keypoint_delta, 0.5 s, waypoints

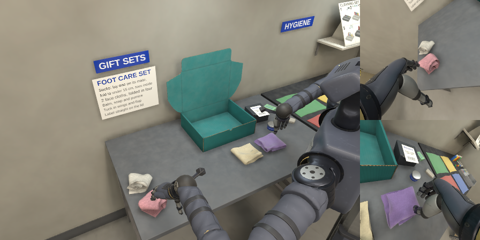R 506 892 1131, -1 100 0, 40 0 92, 30, tips 15 24 124, 21 69 125, 4 69 125, -13 70 122, -28 72 110. L -70 845 627, 0 100 0, 72 0 -69, 96, tips 15 13 123, 21 -106 124, 4 -106 125, -13 -107 121, -27 -101 104. Base. Camera 1809, -2 58 81, 100 3 0

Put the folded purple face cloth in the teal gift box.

R533500497495501497504501503t500501500i500499500m500499500r500499500l500499500 L500500508500500499501500500t500500500i500500500m500499499r500500500l499497498 B507500524
